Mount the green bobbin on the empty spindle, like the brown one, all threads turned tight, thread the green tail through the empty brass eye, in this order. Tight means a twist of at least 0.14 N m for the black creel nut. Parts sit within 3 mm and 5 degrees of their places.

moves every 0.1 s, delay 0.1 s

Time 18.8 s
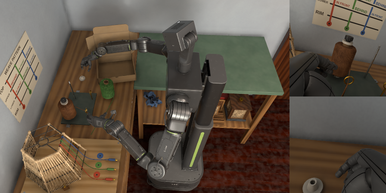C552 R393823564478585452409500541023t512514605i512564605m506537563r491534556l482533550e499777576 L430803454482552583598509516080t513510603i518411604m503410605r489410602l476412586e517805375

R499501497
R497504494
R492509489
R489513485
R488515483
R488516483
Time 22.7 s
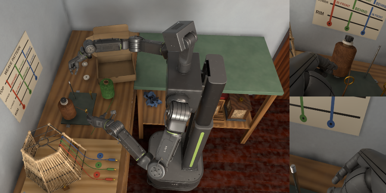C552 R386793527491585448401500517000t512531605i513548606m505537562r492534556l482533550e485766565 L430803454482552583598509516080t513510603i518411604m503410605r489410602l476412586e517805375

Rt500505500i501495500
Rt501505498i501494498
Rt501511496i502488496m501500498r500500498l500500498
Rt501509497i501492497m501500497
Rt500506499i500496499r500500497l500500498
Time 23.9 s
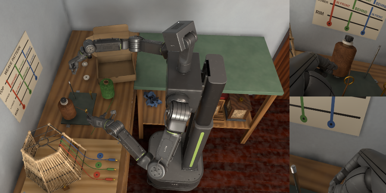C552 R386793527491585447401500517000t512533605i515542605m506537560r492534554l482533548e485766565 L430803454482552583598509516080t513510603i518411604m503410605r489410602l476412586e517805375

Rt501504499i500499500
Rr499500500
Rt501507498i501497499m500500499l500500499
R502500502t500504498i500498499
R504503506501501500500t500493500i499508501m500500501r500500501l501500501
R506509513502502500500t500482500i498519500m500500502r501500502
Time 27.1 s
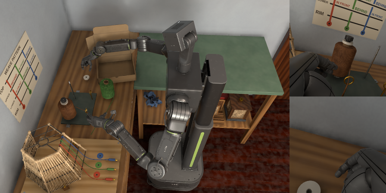C552 R395822563487591461405500531024t513514604i513564606m506537563r492534555l482533550e498775576 L430803454482552583598509516080t513510603i518411604m503410605r489410602l476412586e517805375

R501499500
R501499500
R500501499
R500503496
R499508492e496501495
R498514487500500501500
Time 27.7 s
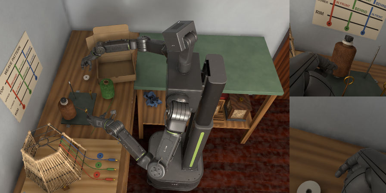C552 R395822562488592462405500531024t513514604i513564606m506537563r492534555l482533550e498775576 L430803454482552583598509516080t513510603i518411604m503410605r489410602l476412586e517805375

R496517485
R496519483
R496518485
R497517486
R498513489t500505500i500493499
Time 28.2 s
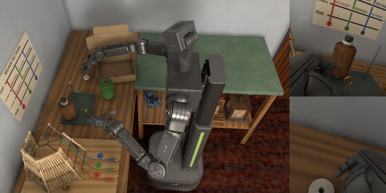C552 R393830556487591462405500531024t513514604i513564606m506537563r492534555l482533550e495778571 L430803454482552583598509516080t513510603i518411604m503410605r489410602l476412586e517805375

R499510491
Rt500505500i500494500
R500503497t500499500i500496500
Ri500496500
Ri500495500
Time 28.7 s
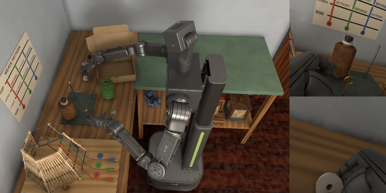C552 R392833553487591462405499531016t513518605i513556605m506537563r492534555l482533550e494780569 L430802454482552583598509516080t513510603i518411604m503410605r489410602l476412586e517805375

R501500499i500495500
Ri500495500
Rt500502500i500499500
Rt500507499i501495498m500500499
Rt500508499i501495498m500500497r500500497l500500498
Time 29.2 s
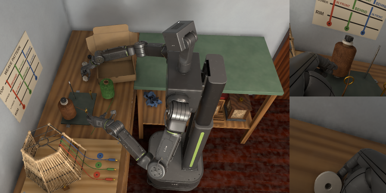C552 R392834553487591462405499531015t513516605i513551606m506537563r492534555l482533550e494780569 L430803454482552583598509516080t513510603i518411604m503410605r489410602l476412586e517805375

hold
Rt500505499i500497499m500500497l501500498
Ri500497499m500500497r500500498l501501498
R501498499t500503500r500500498
R501496499t500503500m500500497r500500498l500500498
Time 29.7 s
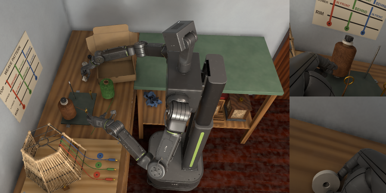C552 R392834553487591462405499531005t513524603i514546603m506537559r492534552l482533547e494780569 L430803454482552583598509516080t513510603i518411604m503410605r489410602l476412586e517805375

R501491499i500498500r500501498l500500498
R500484497500499500500t500503499i500498500m500500498
R500476493i500497500l500501499
R498466485499497500500t500503499r500501499
R496458477499496500500i501496499
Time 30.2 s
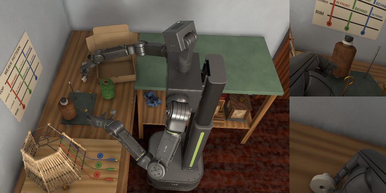C552 R392828552487591462405500530002t513526603i514544604m506537555r492535549l482534545e494778570 L430803454482552583598509516080t513510603i518411604m503410605r489410602l476412586e517805375

R494452470500494500500t501503500
R492448464500493500500t501505499i501495498m500500499e484480494
R492447460500493500500t501507499i501494498r500500499l500500499e482478491
R492446459500493500500t501508498i501493497m500501498r500501498l500501499
R492446459500493500500t501510497i501491496
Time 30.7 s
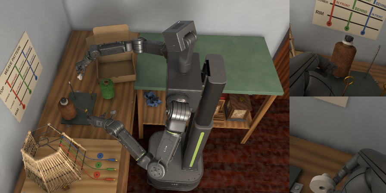C552 R389808539491591460403500522001t513526604i515543604m506537554r492535548l482534544e489770568 L430802454482552583598509516080t513510603i518411604m503410605r489410602l476412586e517804375

R492446460500492500500t501511497i501490496
R492450462500493500500i502490496l500500499
R493456467500494500500t502512496i502489495
R495466475499495500500t502513496i502488495
R497476482
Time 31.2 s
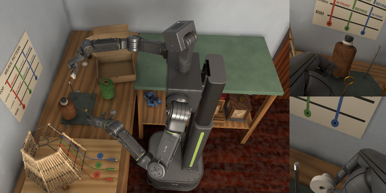C552 R385788523495591460401500513001t513527604i514543604m506538553r492536547l482535543e481761561 L430803454482552583598509516080t513510603i518411604m503410605r489410602l476412586e517804375

R499486490
R500493495500499500500
R501497499
hold
hold
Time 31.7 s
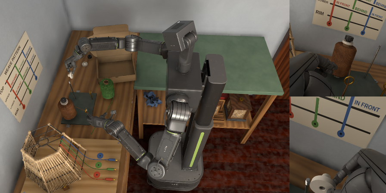C552 R385784519496591459401500510001t513527604i514542604m506538553r492536547l481535542e480760559 L430803454482552583598509516080t513510603i518411604m503410605r489410602l476412586e517804375

hold
hold
R501500501
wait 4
Li499500500m500506500r500501500
Li498500500m500528495r500517501l501507503
Li496500500m501547477r501544489l503531505
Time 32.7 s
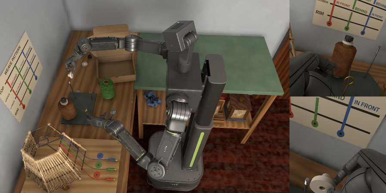C552 R384784520496591459401500510001t513527604i514542604m506538553r492536547l481535542e480760559 L430803454482552583598509516080t513510603i517411604m503421605r489415603l477414587e517804375

Li496500500m502542464r502552464l506551488
R502499500 Lm503522468r501535456l505545464
Lm501506482r501511467l505521461
Lm500503493l501502477
Lm500501495l500499494
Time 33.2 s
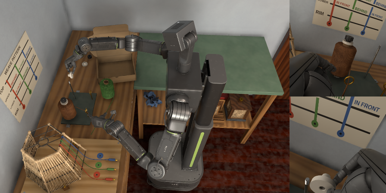C552 R385784520496591459401500510001t513527604i514542604m506538553r492536547l481535542e480760559 L430803454482552583598509516060t513511603i513412604m505463566r491466557l482467552e517804375

R502499499 L501499500t500498501i500503501l500500498
R504497495499501499500 L500497499499500502500t500492501i500508501r500500499
R507494490496501498500 L500495498499500505500t500489501i500512501
R512491480493502496500 L498491496498500509500t500489501i500510500
R517489470490503494500 L498488494497501513500
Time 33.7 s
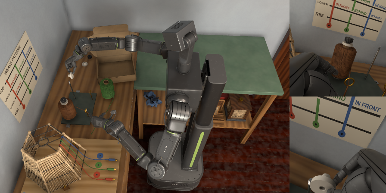C552 R386783518497590457401502511001t513527604i514542604m506538553r492536547l481535542e480760560 L430802454480552583598512516046t513503604i513424607m505464562r491466555l482467551e517804375

R522489458488504492500e498501496 L496484492495501517500t500496499i500499499
R525491449486505490500 L495482490494501520500t500498499
R526495443486505489500 L494480489494501521500t500495500i500511499m500500499r500500499l500500499
R525499440486505489500t503513496 L494480489494501522500t500501500i500502500m500499500r501500500
R523502439486504490500 L494480489494501522500t500498500i500504500m500499500
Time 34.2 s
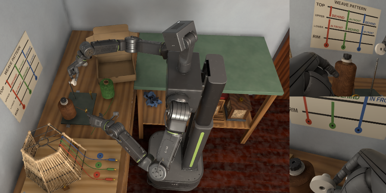C552 R395779499504581442403516516001t513527604i514542604m506538553r492536547l481535542e479761558 L427795450468552580592537513034t513494605i513431605m505464562r491466555l482467550e519803373

R522503439487504491500 L494480489493501523500t500500499i500496500m500500501r500500501
R522504439487505491500 L494480490493501523500
R521504439487505491500e493510474 L494479490494501523500
R520502443488504492500 L494480490494501523500
R517502450489504493500 L494480490494501522500
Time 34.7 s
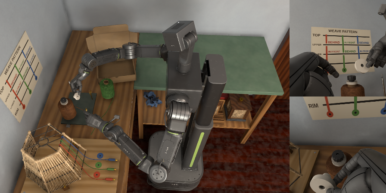C552 R404781470510567426408534518001t514527604i514542604m506538553r492536547l481535542e476767547 L423786445452545575573568506036t513494604i513428605m505463563r492466556l482467550e519800369

R513500462492503495500 L494480490494501522500
R510500474494502497500 L494480490494501522500
R506499486 L493482492494501521500
L492484495494501520500
L491488499495501516500
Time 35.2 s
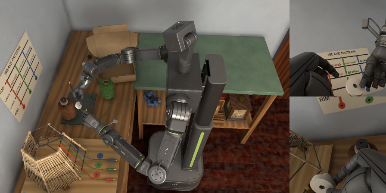C552 R408781458511560421410539518001t514527604i514542604m506538553r492536547l481535542e475769541 L420778441441535572549587498036t513494604i513428605m505463563r492466556l482467550e517797367

L490492503496501513500
L491496505
L493499507499500504500
hold
hold
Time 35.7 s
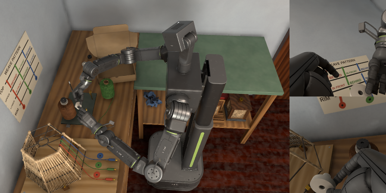C552 R408781458511560421410540518001t514527604i514542604m506538553r492536547l481535542e475769541 L416776442437531572538592494036t513494604i513428605m505463563r492466556l482467550e513797369

hold
hold
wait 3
Rt501512496i502487494 L501499502
hold
hold
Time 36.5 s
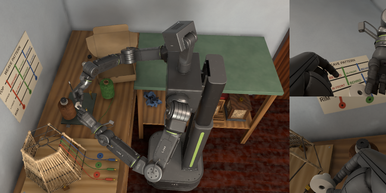C552 R408781458511560421410540518001t513527604i517542604m506538553r492536547l481535542e476769541 L416776442437531571538592494036t513494604i513428605m505463563r492466556l482467550e512797369

hold
Rt504512496i499487493 L501500504499499502500
L501501507498497505500
L500503512497494510500
Rt504514496i502490496 L498504516495491513500
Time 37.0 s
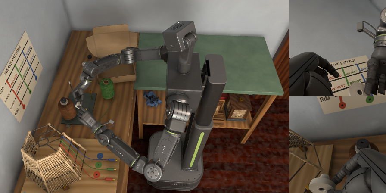C552 R408781458511560421410540518001t514526604i514541604m506538553r492536547l481535542e476769541 L415776444435530570536593494036t513494604i513428605m505463563r492466556l482467550e513800373

L497505520494489515500
L496506521494489515500
Rt501513496i501487494 L494505518496491512500
L493504515497494508500t500496500i500503500
L493503510t500494500i500505500
